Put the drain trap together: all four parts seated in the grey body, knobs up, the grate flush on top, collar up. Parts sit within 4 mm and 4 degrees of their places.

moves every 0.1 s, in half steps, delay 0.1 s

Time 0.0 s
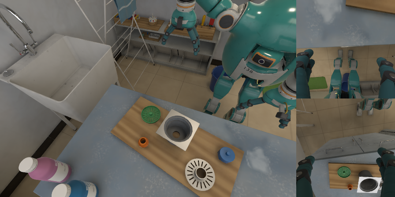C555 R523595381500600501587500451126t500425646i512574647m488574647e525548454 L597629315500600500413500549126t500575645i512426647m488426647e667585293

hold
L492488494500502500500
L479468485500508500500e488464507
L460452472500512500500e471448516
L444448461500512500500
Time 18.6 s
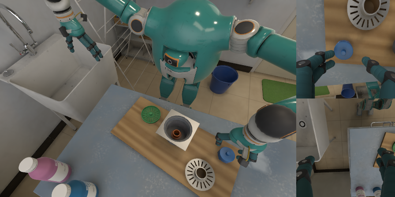C555 R421595378500600501592500461126t500425646i512574647m488574647e415547451 L561633283500600500416500555053t500542646i512471647m488472647e628582316

Lt500488500i500505500m500505500
Lt500488500i500505500m500505500
Lt500488500
L498508500t500498500
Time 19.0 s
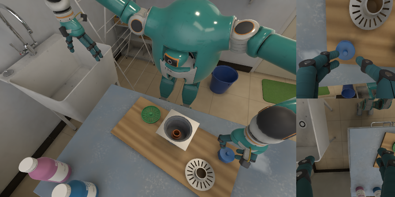C555 R421595378500600501592500461126t500425646i512574647m488574647e415547451 L562633283500600500416500555029t500526646i512480647m488480647e628582316

L498522500t500491497i500509498m500509498
L498530500t500495500i500501500m500501500
L498532500t500491497i500505498m500505498
L498526500t500502501i500497501m500496501
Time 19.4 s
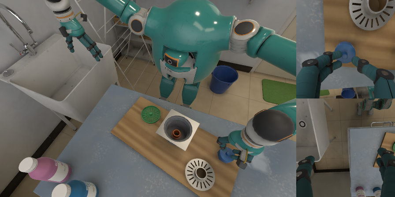C555 R421595378500600501592500461126t500425646i512574647m488574647e415547451 L561639283500600500416500555018t500519645i512484646m488485646e628585316

L500516502t500500501i500497501
L500508500
hold
L500500500
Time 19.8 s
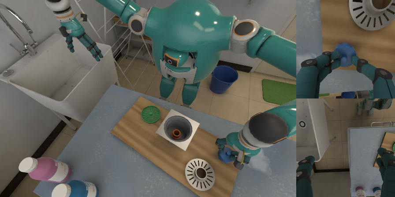C555 R421595378500600501592500461126t500425646i512574647m488574647e415547451 L561641283500600500416500555021t500520645i512482647m488482647e628585316

hold
Lt500498500i500502500m500502500
Lt500495500i500505500m500505500
Lt500495500
Lt500495500i500505500m500505500
Lt500495500i500505500m500505500
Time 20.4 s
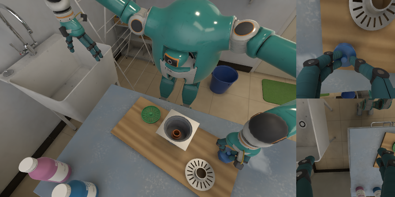C555 R421595378500600501592500461126t500425646i512574647m488574647e415547451 L561641283500600500416500555012t500515646i512486647m488486647e628585316

Lt500495500i500505500m500505500
Lt500495500i500505500m500505500
Lt500499500i500501500m500506500
Lt500497499i500503499m500502499
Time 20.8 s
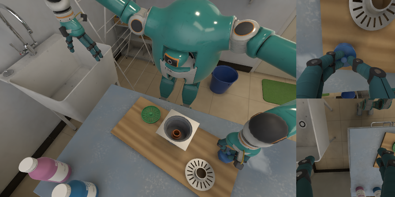C555 R421595378500600501592500461126t500425646i512574647m488574647e415547451 L561641283500600500416500555005t500511646i512490647m488490647e628585316

Lt500495497i500504498m500503498
hold
L496488502t500494498i500505498m500504498
L492470504
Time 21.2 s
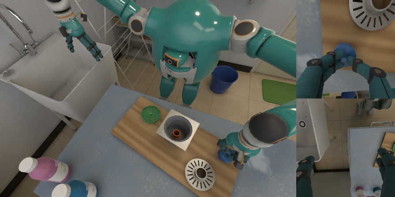C555 R421595378500600501592500461126t500425646i512574647m488574647e415547451 L561640283500600500416500555003t500510645i512490647m488490647e628585316

L477452511
L457442520e469478486
L439436527e457476480
L430436534
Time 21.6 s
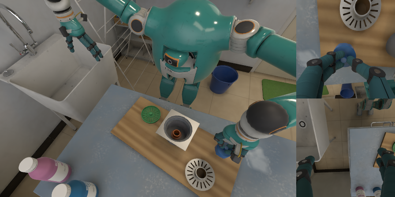C555 R421595378500600501592500461126t500425646i512574647m488574647e415547451 L555630286500600500416500555003t500510646i512490647m488490647e625582314

L424440538
L418444540
L414462541
L410480543e421472486
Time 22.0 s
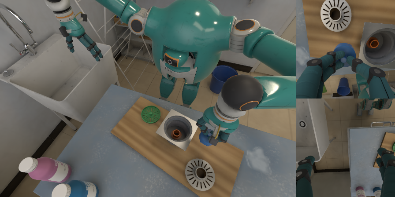C555 R421595378500600501592500461126t500425646i512574647m488574647e415547451 L538617295500600500416500555003t500510646i512490647m488490647e611578309

L418496540e429470492
L430502536
L443510529
L457506520
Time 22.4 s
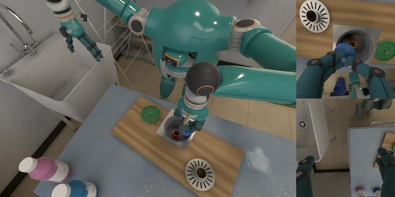C555 R421595378500600501592500461126t500425646i512574647m488574647e415548451 L521617303500600500416500555003t500510646i512490647m488490647e595574306

L475506511
L490504505
hold
hold
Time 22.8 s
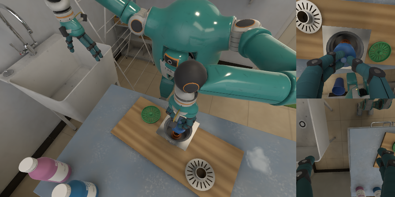C555 R421595378500600501592500461126t500425646i512574647m488574647e415548451 L516618305500600500416500555003t500510646i512490647m488490647e589574306

L500520500
L498542502
L498556502
L500560500
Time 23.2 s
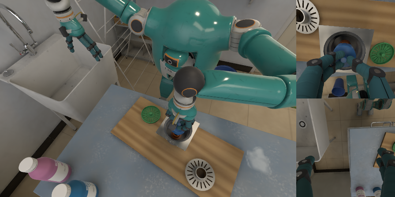C555 R421595378500600501592500461126t500425646i512574647m488574647e415548451 L516624306500600500416500555003t500510646i512490647m488490647e589577305

L500556500
L500548500
L500534502
L500524500
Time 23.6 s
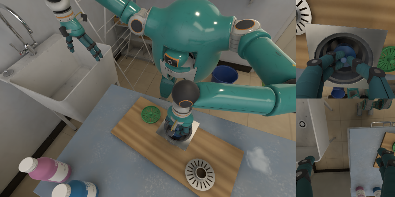C555 R421595378500600501592500461126t500425646i512574647m488574647e415548451 L516636305500600500416500555003t500510646i512490647m488490647e590584305

L500518500
L502514500
L500508500
hold
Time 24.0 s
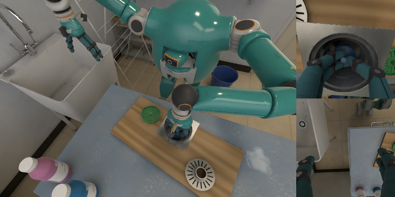C555 R421595378500600501592500461126t500425646i512574647m488574647e415548451 L516639306500600500416500555003t500510646i512491647m488490647e590585304

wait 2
Lt500498498i500502499m500502499
Lt500502500i500498500m500498500
Lt500506500i500495500m500495500
Lt500506500i500494500m500495500
Lm500495500
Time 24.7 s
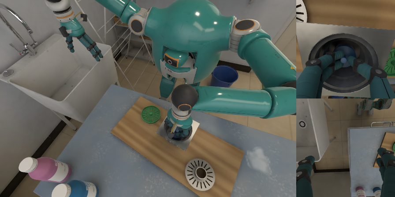C555 R421595378500600501592500461126t500425646i512574647m488574647e415548451 L516639305500600500416500555010t500514645i512487647m488487647e590585304

Lt500504500m500498500
Li500499500
L500496500
L500480500
L498458502t500498499i500502499m500502499
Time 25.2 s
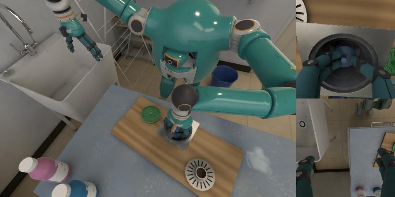C555 R421595378500600501592500461126t500425646i512574647m488574647e415548451 L516639306500600500416500555016t500518645i512484647m488485647e590585304

L487440513t500495499i500504499m500503499
L469434528t500499500i500501500m500501500
L447450549t500497499i500502499m500502499e442464507
L431476566t500501501i500498501m500499501e426478508
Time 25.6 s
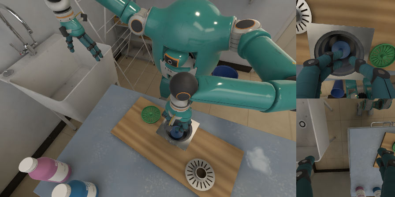C555 R421595378500600501592500461126t500425646i512574647m488574647e415548451 L513627309500600500416500555011t500515645i512487646m488486646e586579305

L424502574e416494511
L426528572i500498501
L437546557m500499500
L452562545
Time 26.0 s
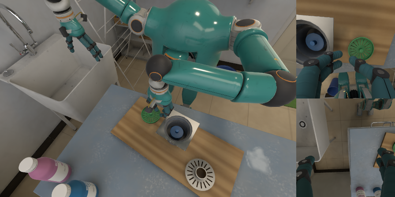C555 R421595378500600501592500461126t500425646i512574647m488574647e415547451 L495628325500600500416500555013t500516646i512485647m488485647e566579308

L468558534
L475548525
L487528515
L494510504
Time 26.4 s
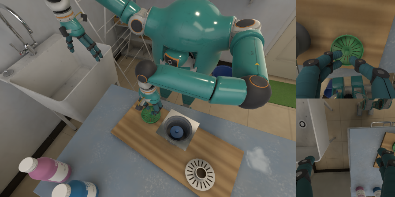C555 R421595378500600501592500461126t500425646i512574647m488574647e415547451 L489638331501600500416500554014t500516646i512485647m488485646e560583309

hold
hold
L502514500t500504500i500496500m500497500
L502528500
